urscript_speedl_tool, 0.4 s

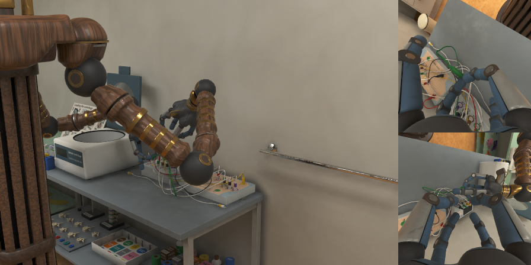R -125 436 1782, -52 71 48, 12 -50 86, 45, tips 0 -33 179, 32 0 179, 0 32 179, -32 0 179. L -225 587 1879, 37 83 -42, -79 5 -61, 0, tips 0 8 163, 117 0 176, 0 -8 164, -120 0 176. Base. Camera 755, 0 24 97, 100 1 0

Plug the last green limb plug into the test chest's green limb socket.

speedl(in_tool([-0.001, 0.000, 0.118, 0.00, 0.00, 0.00]), a=5) # right
rq_move(196) # right
set_thumb([0.000, 0.000, 0.000]) # right
set_index([0.000, 0.000, 0.000]) # right
set_middle([0.000, 0.000, 0.000]) # right
set_ring([0.000, 0.000, 0.000]) # right
speedl(in_tool([0.083, -0.008, -0.024, 0.15, 0.39, -0.31]), a=5) # left
rq_move(255) # left
set_thumb([0.000, 0.000, 0.000]) # left
set_index([0.000, 0.000, 0.000]) # left
set_middle([0.000, 0.000, 0.000]) # left
set_ring([0.000, 0.000, 0.000]) # left
set_base([0.000, 0.000, 0.000])
